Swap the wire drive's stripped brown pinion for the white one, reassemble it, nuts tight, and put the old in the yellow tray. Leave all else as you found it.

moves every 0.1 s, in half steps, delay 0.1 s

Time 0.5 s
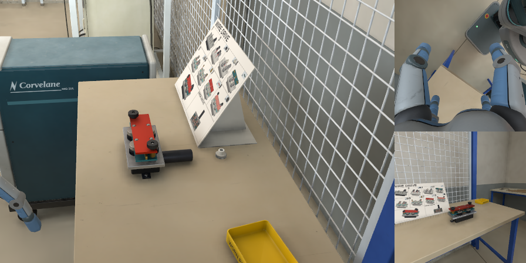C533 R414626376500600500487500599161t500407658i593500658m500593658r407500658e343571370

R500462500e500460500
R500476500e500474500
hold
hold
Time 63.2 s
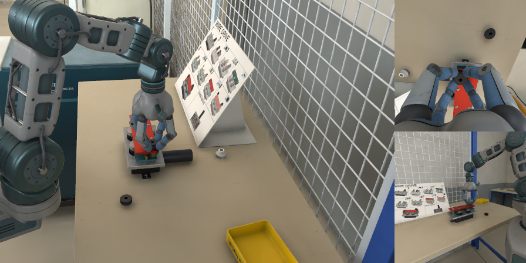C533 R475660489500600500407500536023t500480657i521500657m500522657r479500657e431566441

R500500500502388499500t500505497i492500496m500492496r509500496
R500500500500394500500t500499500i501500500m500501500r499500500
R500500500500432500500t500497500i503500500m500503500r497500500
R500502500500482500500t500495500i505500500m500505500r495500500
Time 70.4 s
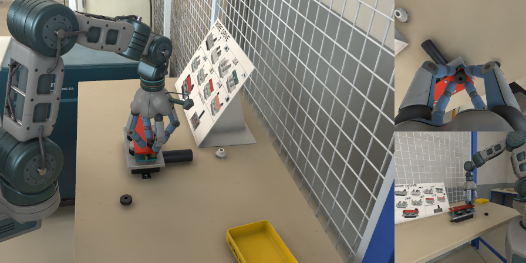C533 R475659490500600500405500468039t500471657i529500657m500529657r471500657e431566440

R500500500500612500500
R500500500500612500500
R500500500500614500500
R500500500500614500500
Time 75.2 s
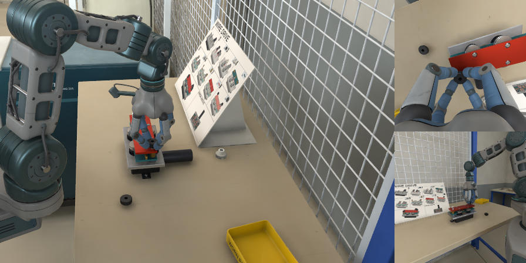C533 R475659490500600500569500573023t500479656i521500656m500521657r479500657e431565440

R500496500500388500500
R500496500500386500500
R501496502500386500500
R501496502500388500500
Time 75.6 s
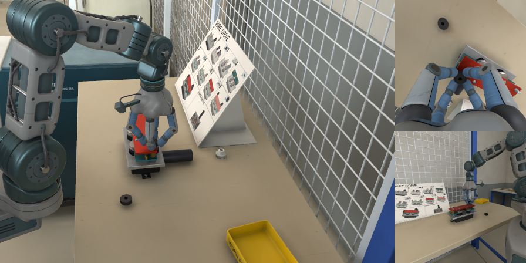C533 R475659490500600500504500600023t500479656i521500657m500521657r479500657e431565440

R500496500499388498500
R500496500499386498500
R500496500500386500500
R501496502500388500500
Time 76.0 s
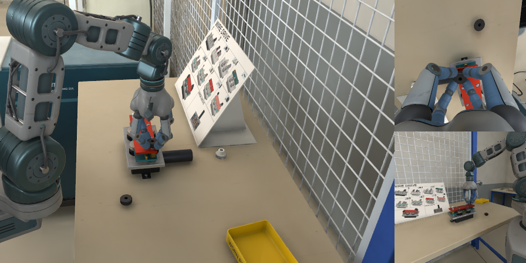C533 R475659490500600500422500563023t500479656i521500657m500521657r479500657e431565440

R501496502500388500500
R500496500500386500500
R500496500500386500500e499504494
R500496500501394497500
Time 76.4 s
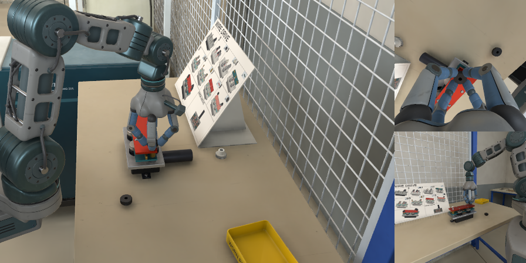C533 R475659490499600500401499486023t500479656i521500656m500521657r479500657e431566440

R500498500502434499500
R500500500500476500500
hold
R500500500500500500500t500514494i477500488m499475486r525500487
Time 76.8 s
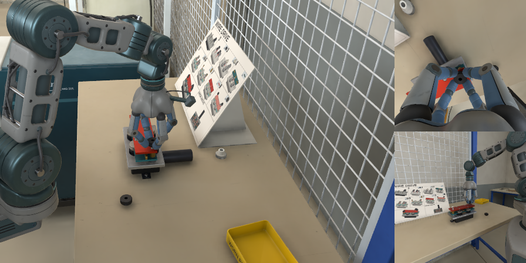C533 R475658490500600500414500448023t500479656i521500656m500521657r479500657e431566440

Rt500513494i479500489m499476487r523500488
R500498500t500512495i481500490m499478488r521500489
R500492500t500511495i482500491m499480489r520500490
R500484500i483500491m499481490r519500490
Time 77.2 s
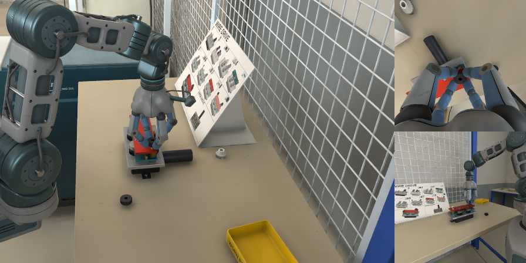C533 R475658490500600500414500448023t500479657i521500657m500521657r479500657e431566440

R500476500t500510496i484500492m499481491r518500491
R503476493500506500500m499482491
R508484482500516500500i485500493m499482491
R513496471500528500500m499482492r517500492
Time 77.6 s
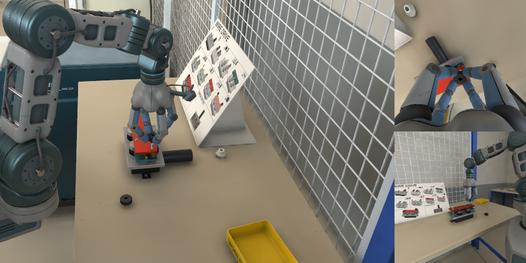C533 R476654489500600500413500451024t500479657i521500657m500521658r479500657e430565438

R515506463500534500500t500509496m499483492
R518512459498538501500t500510496i484500492m498481491r518500492
R518516459498538501500t500509496i485500493m498482491r517500492
R518522459500538500500t500511495i483500491m498480490r519500490
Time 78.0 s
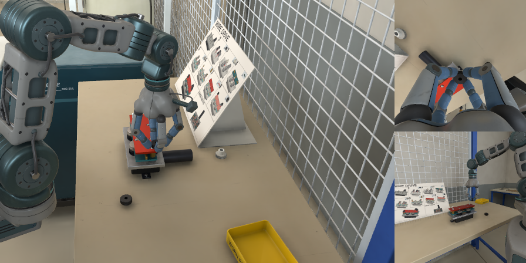C533 R479655481500600500403500474024t500479657i521500657m500521658r479500658e429565435

R518526459499538498500t500512494i481500490m498478488r521500489
R517530458499538498500t500513494i479500489m498476487r523500488
R518532459500538500500t500512494i481500490m498478488r521500489
R518534459500538500500t500510496i483500492m498481490r519500491
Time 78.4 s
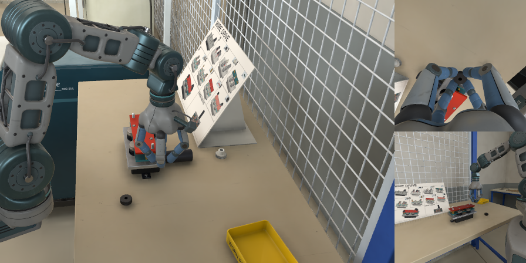C533 R483661472500600500400500502023t500479657i521500657m500521658r479500657e430566433

R519534458500538500500t500512494i481500490m498478488r521500489
R518534459500538500500t500509496i486500493m498483491r517500492
R517534458499538498500t500510495i483500491m498481490r519500490e512514486
R517534458499538498500t500509496i485500492m498482491r518500491e512512486
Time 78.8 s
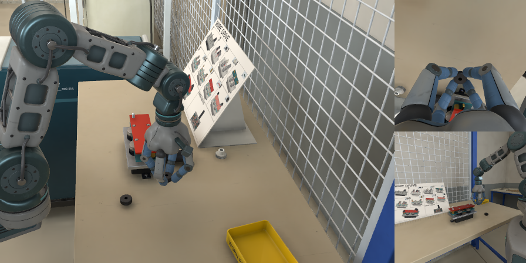C533 R487668464499600500404499530024t500479657i521500657m500521658r479500657e433567432

R517534458502538499500t500511495i482500491m498480489r520500490
R515536466500534500500t500512495i480500490m498477488r522500489
R511540475500526500500t500511495i482500491m498480489r520500490
R507538484499516498500t500509496i485500492m498482491r518500491
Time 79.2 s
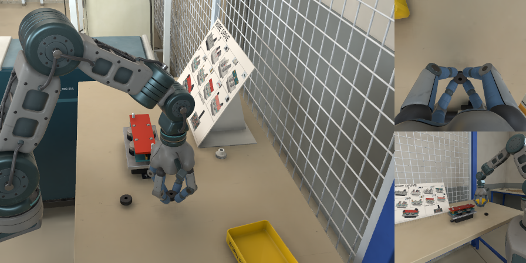C533 R490675456500600500414500551023t500479657i521500657m500521658r479500657e437569430

R503534493i486500493m498483492r517500492
R502526499t500510495i484500491m498481490r519500490
R500516500t500509496i486500493m498483492r517500492
R500508500t500504498i493500497m499491496r509500496
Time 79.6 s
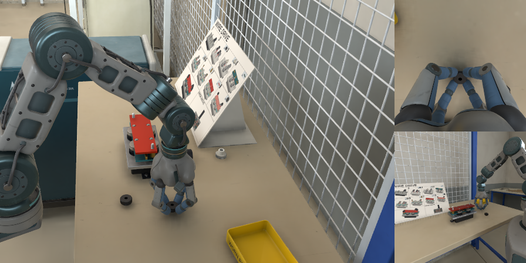C533 R491683454500600500418500557024t500479657i521500656m500521658r479500657e440571431

Rt500500501i500500501m500499500r500500501
Rt500498500i502500500m500502500r498500500
Rt500496500i504500500m500504500r496500500
Rt500491499i508500499m500510499r490500499
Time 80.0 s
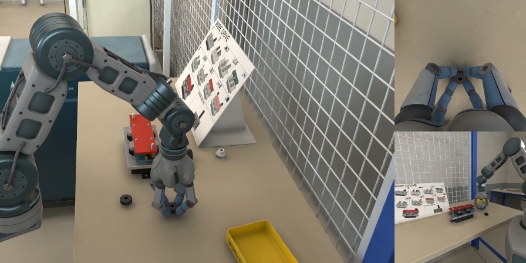C533 R491683454500600500418501557028t500477657i523500657m500523658r477500658e441571431

Rt500491500i509500500
Rt500495501i506500501m500506500r494500500
Rr498500500
R500500500
hold
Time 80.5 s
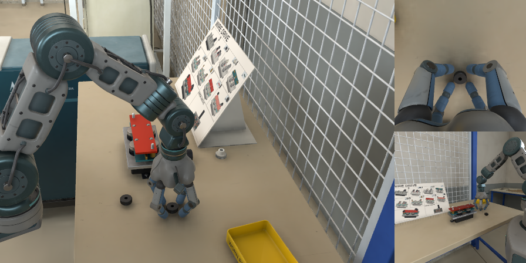C533 R491683454500600500418501557045t500468658i532500658m500532658r468500658e441571431

hold
R500488500t500489500i511500500m500511500r489500500
R500472500t500477500i523500500m500523500r477500500
R498458504500502500500t500475500i525500500m500525500r475500500
R496450509500508500500
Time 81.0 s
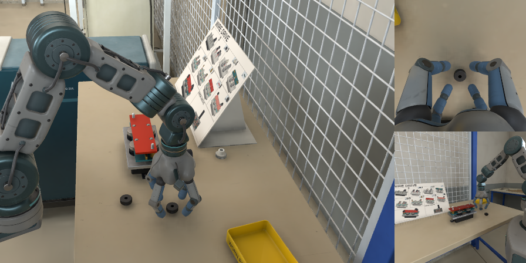C533 R491680454501600500418501557074t500453658i546500658m500545658r455500658e439571430

R491448524501518502500
R485450537501528502500
R482450543500536500500
R479448547500538500500
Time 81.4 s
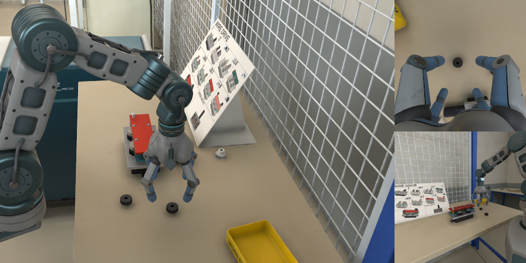C533 R488669460500600500428500569097t500442658i558500658m500558658r442500658e434567430

R478448546500536500500
R480450544501534502500
R484460540501530502500
R486472536500528500500
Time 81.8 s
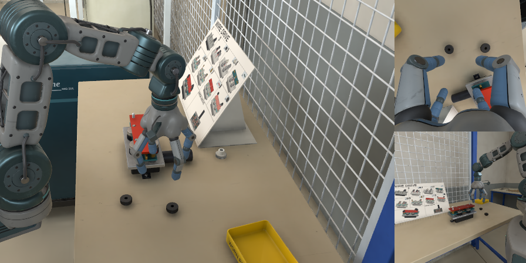C533 R484658469501600500448500586098t500442658i558500658m500558658r442500658e429565431

R485486537498530501500
R481496542499534503500
R481502546501536502500
R479502547500536500500
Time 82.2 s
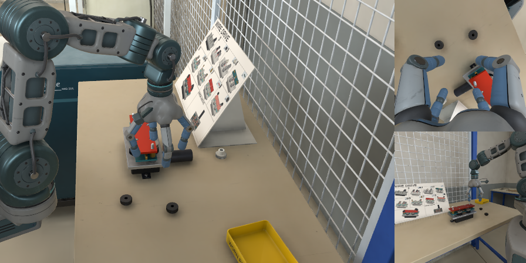C533 R480655478500600500470500595098t500442658i558500658m500558658r442500658e429564434

R478500546500536500500
R478500546500536500500
R481500546500538500500
R481500546502538499500
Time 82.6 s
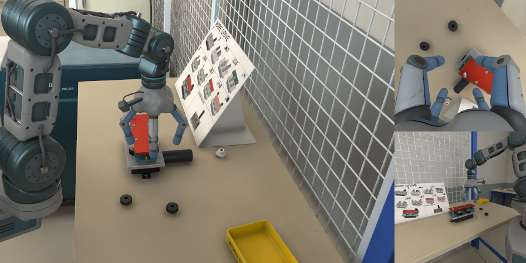C533 R476655487500600499497501600098t500442658i558500658m500558658r442500658e429564438

R479500547503536501500
R478500546501536502500
R481502546500538500500
R481504546500538500500
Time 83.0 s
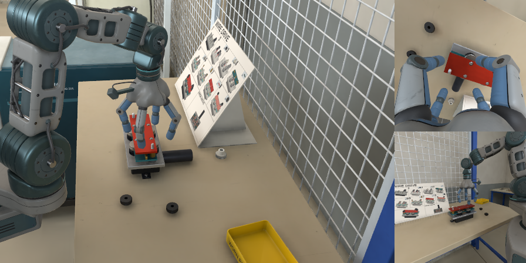C533 R472656497500600500524500597098t500442658i558500658m500558658r442500658e430565443

R478504546500536500500
R480506544500534500500
R485516537502528499500
R491526524503518501500e509510515
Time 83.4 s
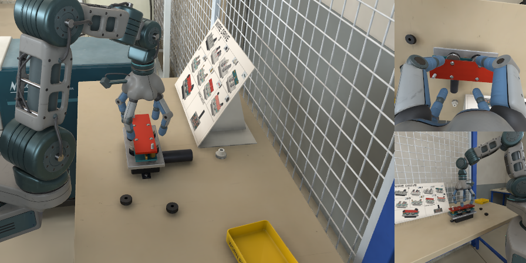C533 R467657507500600499548500588098t500442658i558500658m500558658r442500658e431565450

R494532510501508502500
R498532501
R500524500
R500514500
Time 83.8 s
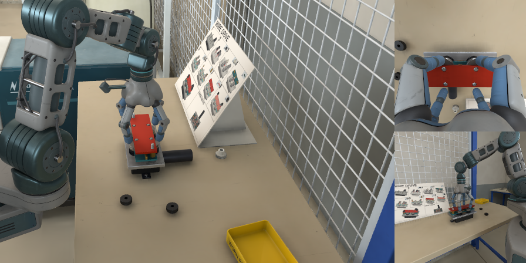C533 R466663509500600500553500585098t500442658i558500658m500558658r442500658e433567453

R501506497
hold
hold
R500500500t500505500i495500500m500495500r505500500
hold
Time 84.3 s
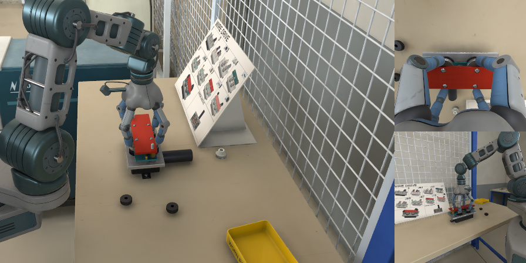C533 R467665509500600500553500585098t500442658i558500658m500558658r442500658e433567453

Rr505500500
Rt500500499i495500500m500495500r505500500
Rt500503499i495500499m500495499r505500499
Rt500505499i491500499m500491499r508500499
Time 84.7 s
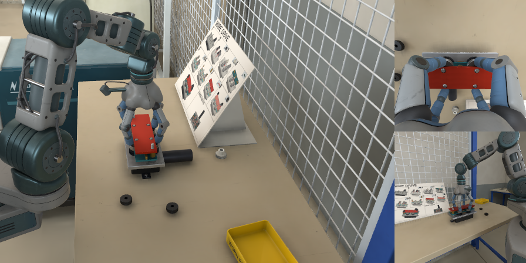C533 R467664509500600500553500585090t500445657i554500658m500554658r447500658e433567453

Rt500507500i491500499m500491499r508500499
Rt500507500i490500499m500490499r509500499
Rt500507499i489500498m500489498r510500498
Rt500508499i488500498m500488498r512500498
Ri487500498m500487498r513500498
Rt500509498i485500497m500485497r514500497
R500498500t500510498i484500497m500484497r515500497
R500494500t500511498i483500497m500483497r517500497
R500484500t500511498i482500496m500482496r518500496
R500476500t500512498i481500496m500480496r519500496
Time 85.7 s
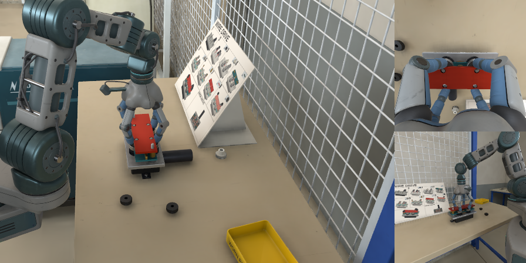C533 R467664509500600500553500585083t500449657i551500657m500551657r450500657e433567453

R499468498t500513497i479500495m500479495r521500495
R499462498
R502464487500492500500t500514497i477500494m500477494r523500494
R506476471500480500500t500515497i476500494m500476494r525500494
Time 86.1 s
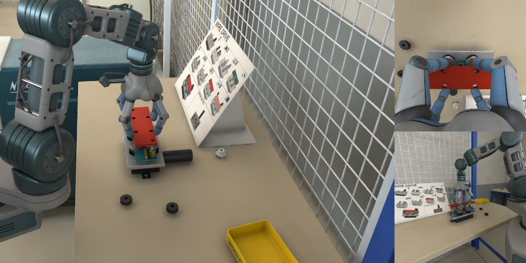C533 R466657508500600500553500585082t500449657i550500657m500550657r450500657e432566451

R509490453500470500500t500516497i474500493m500474493r526500493
R510494443500464500500
R511496440500462500500t500517496i472500492m500472492r528500492
R511496440500462500500t500518496i471500492m500471492r530500492
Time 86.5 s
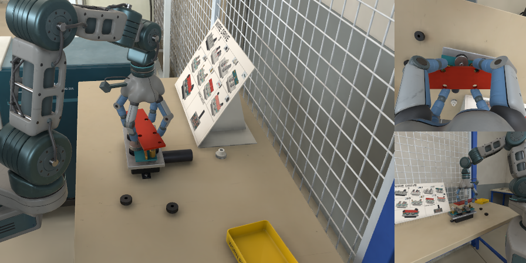C533 R468655498500600500532500595082t500450657i550500657m500550657r450500657e430565444

R511498440498462501500t500519496i470500491m500470491r531500491
R511500440497460499500t500520495i469500490m500468490r532500490
R513500439499460498500i467501490m500467490r533501490
R511498440500462500500t500521495i466501489m500466489r534501489
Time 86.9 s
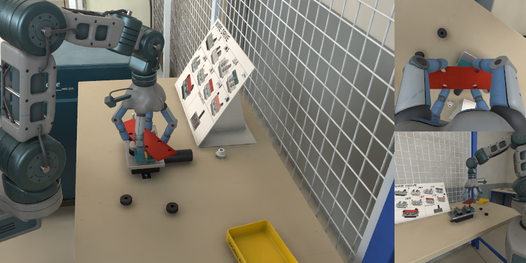C533 R471655486500600500503500600081t500450656i550500657m500550657r450500657e427564436

R511502440500462500500t500522494i465501488m500465488r535501488
R511510440500462500500t500523494i464501488m499464488r536501487
R511526440498462501500m499463488r537501487
R511548440497460499500
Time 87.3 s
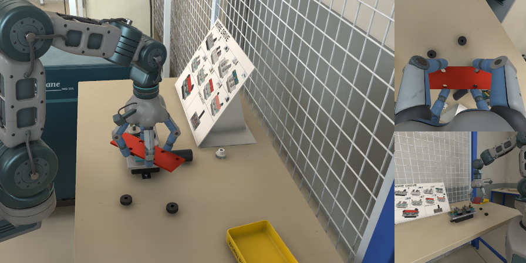C533 R473656473500600501476499597081t500450656i550500657m500550657r451500657e423563429

R512566442499462498500
R509572441500462500500
R507568449500468500500
R506560464499478498500
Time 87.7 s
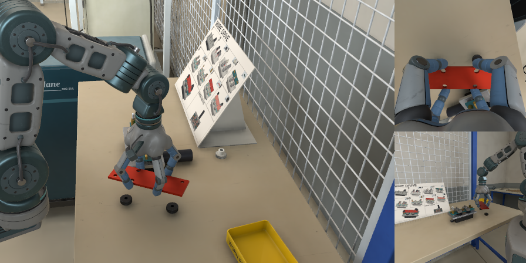C533 R475670460499600500449500586081t500450656i550500657m500550657r451500657e425564428

R502548480499488498500
R500538493
R501528497
R500516500
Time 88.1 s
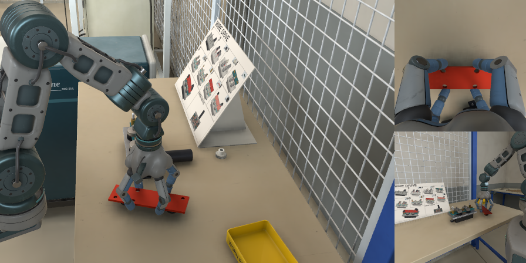C533 R476680457500600500442500582081t500450656i550500657m500550657r451500657e430566429

R501508502t500512498i481501496m500481496r519501496
Rt500499500i499500500m500499500r499500500
R500502500t500498500i502500500m500502500r498500500
Rt500496500i504500500m500504500r496500500
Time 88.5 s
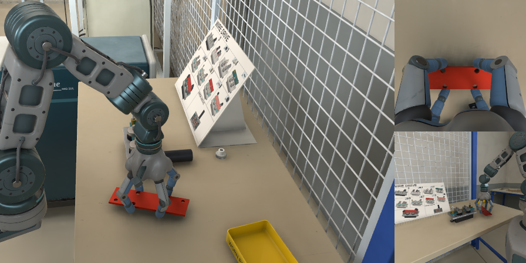C533 R476682457500600500443500582084t500448657i551500657m500551657r449500657e432566430

Rt500494500i507500500m500507500r493500500
Rt500493501i507500500m500507500r492500500
Rr494500500
Rt500499500i502500500m500502500r498500500
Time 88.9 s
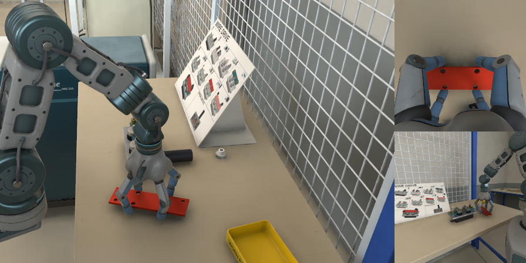C533 R476682457500600500443500582095t500443657i557500657m500557657r443500657e432567430

Rt500501500
Rt500501500
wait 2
R500486500
R500474500
R500468500
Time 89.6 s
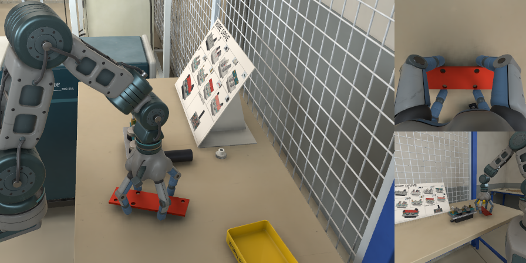C533 R476681457500600500443500582098t500442657i559500657m500559657r441500657e431566430

R500472500
R500484500
R500494500
hold
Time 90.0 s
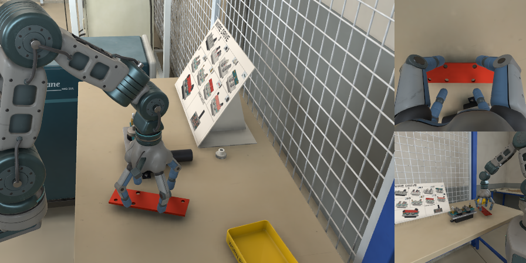C533 R476676457500600500443500582098t500442657i559500657m500559657r441500657e428565428

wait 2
Rt500498501i503500501m500501501r497500501
Rt500489502i517500501m500510502r484500501
Rt500478502i539500497m500522502r461500496
Rt500472500i547500490m500530500r453500490
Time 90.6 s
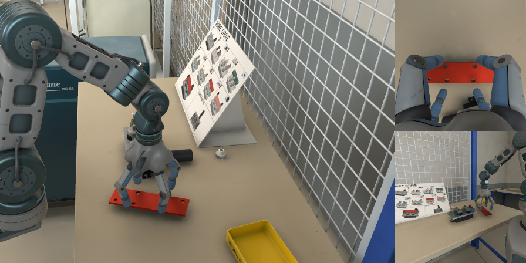C533 R476675457500600500443500582104t500438658i563500658m500561658r437500658e428565428

Rt500476498i542500486m500526498r458500486
Ri527500487r472500486
Ri515500490r485500490
Ri511500491r491500493
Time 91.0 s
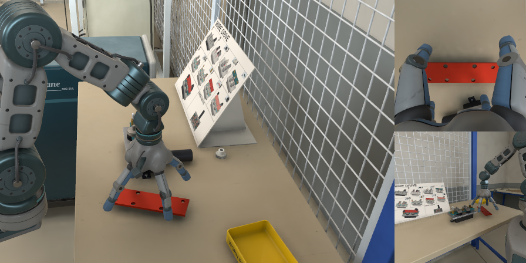C533 R476675457500600500443500582161t500408658i613500647m500592658r387500647e428565428

Rr494500495
R498494501t500512500m500488500r495500496
R499484503
R500476504500502500500t500511500m500489500
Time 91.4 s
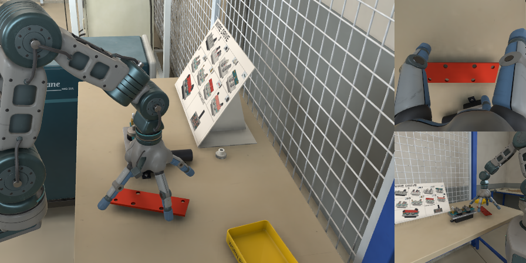C533 R476675457500600500443500582161t500409658i623500639m500591658r378500639e428565428

R501472506500504500500t500511499m500490499
R501470509500506500500t500511500m500489500
R500470512500508500500t500511500m500489500
R500472512500510500500t500512500m500488500
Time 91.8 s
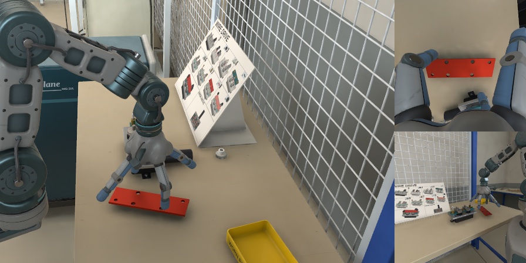C533 R476669458500600500445500584131t500426657i624500638m500576658r376500638e425564426

R499474514501510502500t500512500m500489500
R500476519501512502500t500511500m500489500
R501476521500514500500t500512500m500489500
R501478521500516500500t500512500m500489500
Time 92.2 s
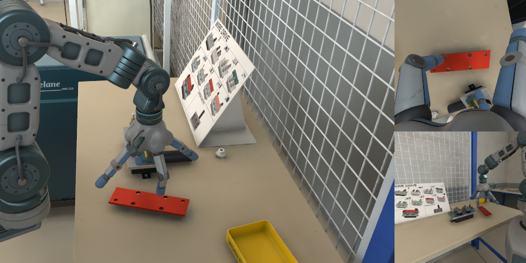C533 R476664461500600500452500588104t500440658i624500638m500563658r376500638e423564426

R499476522500516500500t500512500m500488500
R499478522500516500500t500512500m500488500
R500480523500516500500t500512500m500488500
R499482526500516500500t500513500m500487500
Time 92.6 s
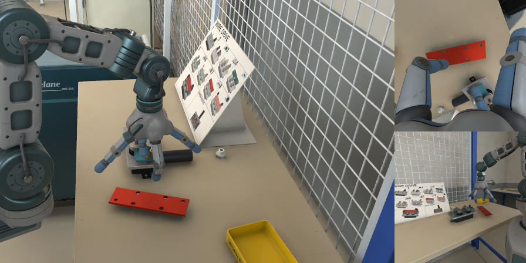C533 R476659466500600500463500593076t500455658i624500638m500550658r376500638e423563427

R500484528500518500500t500513500m500487500
R500488528500520500500t500513500m500487500
R501492530500522500500t500512500m500487500
R500494531501522502500t500506500m500487500e513506511
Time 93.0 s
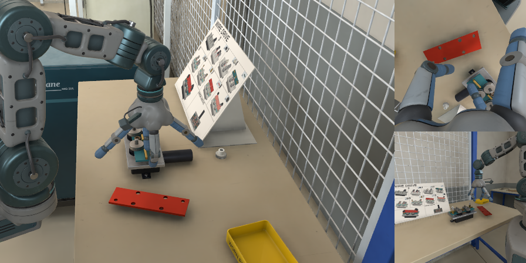C533 R476656471501600500475500597045t500471658i624500638m500535658r376500638e424563429

R498496532501522502500t500503499m500496499
R498496529500522500500t500511495i498500502m500485493r504500504
R501496532500522500500t500504499i499500500m500494498r500500501
R501496532500522500500t500510496i498500502m500483493r504500504
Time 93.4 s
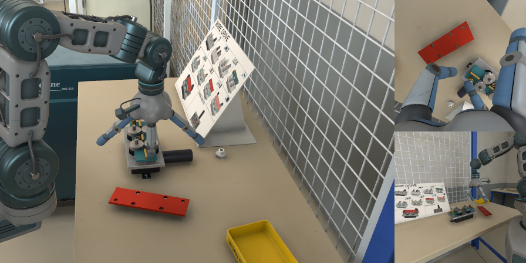C533 R476655477500600500490500599028t500478657i624500638m500525657r376500638e426564432

R498498529500522500500t500513493i495500504m500477488r505500504
R498498529500522500500t500495502i501500499m500504503r498500498
R501496532500522500500m500512507
R500500531500520500500
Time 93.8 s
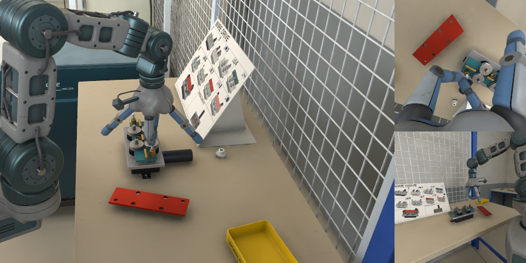C533 R476654484500600499508501600000t500490652i620500641m500507650r380500642e428564436

R499508526502518499500r498500498
R499516517502512499500
R500524507
R500530500
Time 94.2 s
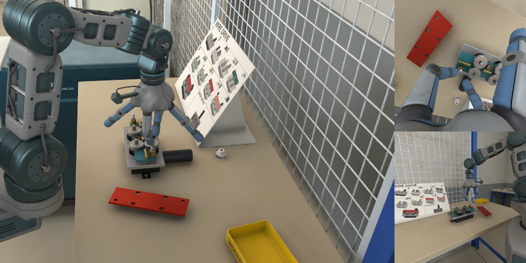C533 R476655489500600500521500598022t500479657i624500638m500520657r376500638e430565440

R500532500
R500530500
R500530500
R500526500
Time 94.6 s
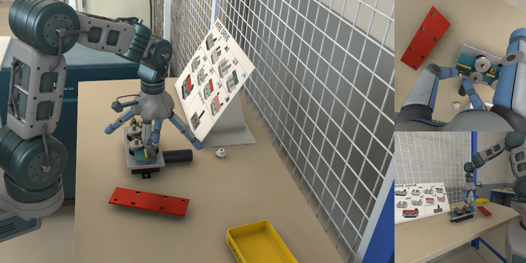C533 R476662490500600500521500598022t500479657i624500638m500521658r376500638e432565442

R500518500
R499510498
hold
hold
